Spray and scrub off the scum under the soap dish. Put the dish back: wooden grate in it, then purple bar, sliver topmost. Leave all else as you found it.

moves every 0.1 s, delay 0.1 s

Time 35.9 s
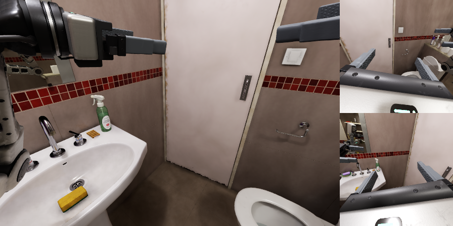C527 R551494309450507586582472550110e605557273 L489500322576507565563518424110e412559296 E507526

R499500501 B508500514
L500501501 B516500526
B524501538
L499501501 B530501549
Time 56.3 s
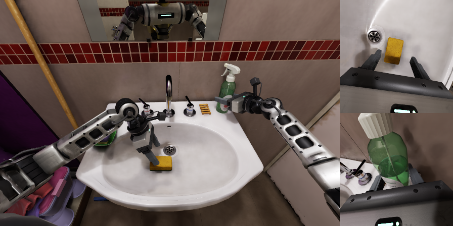C543 R560594379452533581586500551078e589575262 L489619318538591486503483401074e413586282 E517542

R503499496 L504520499
R505497491 L504524499
R509494484 L504525499
R512491479 L503522499
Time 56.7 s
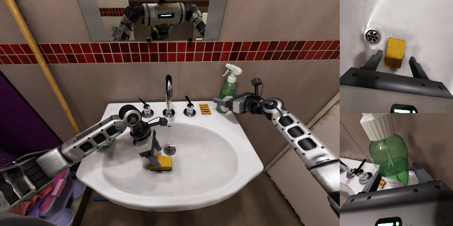C543 R561593376452534581586500551084e593576258 L491628317538591485503483402074e414588280 E517542

R516490475 L503516499
R518490474 L502511499
R522489473 L501506500
R524490473 L500502500500499500463
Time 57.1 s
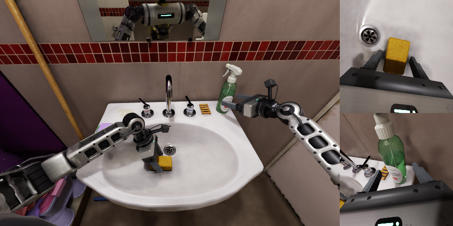C543 R569589365452534581586500551084e603576248 L492635317538591485503483401074e415589279 E517542

R526490473
R525491475
R520493480
R513496487
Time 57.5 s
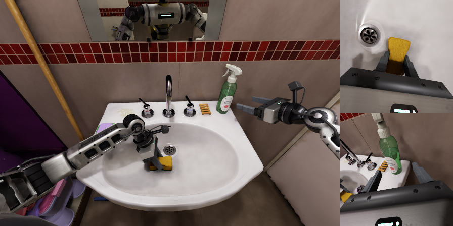C543 R579585354452534581586500551084e611575237 L492635317539591486504483402039e415589278 E517542

R506498494
hold
hold
hold
L499495500e501501499
